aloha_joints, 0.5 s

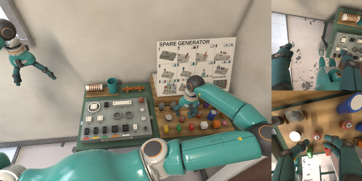R joints 98 130 -74 126 -71 78 -57, 332 -462 892, 0 -1 -100, -22 -98 1, 39, tips 0 -29 146, 12 28 147, -12 28 147. L joints 147 71 -84 85 -62 110 -40, 507 216 1110, 0 0 -100, 0 -100 0, 126, tips 0 75 145, 12 -74 147, -12 -74 147. Torso joints 360. Base. Camera -87 -134 1621, 65 -11 -75, -18 -98 -1
[2.566, 1.234, -1.464, 1.475, -1.083, 1.912, -0.705, 1.00, 0.000, 0.075, 0.145, 0.012, -0.074, 0.147, -0.012, -0.074, 0.147, 1.702, 2.269, -1.286, 2.195, -1.248, 1.368, -1.002, 0.31, 0.000, -0.029, 0.146, 0.012, 0.028, 0.147, -0.012, 0.028, 0.147, 0.360, 0.000, 0.000, 0.000]

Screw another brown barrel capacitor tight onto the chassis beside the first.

[2.563, 1.234, -1.465, 1.478, -1.083, 1.909, -0.705, 1.00, 0.000, 0.075, 0.145, 0.012, -0.074, 0.147, -0.012, -0.074, 0.147, 1.692, 2.235, -1.406, 2.208, -1.322, 1.256, -0.978, 0.31, 0.000, -0.029, 0.146, 0.012, 0.027, 0.147, -0.012, 0.028, 0.147, 0.361, 0.000, 0.000, 0.000]
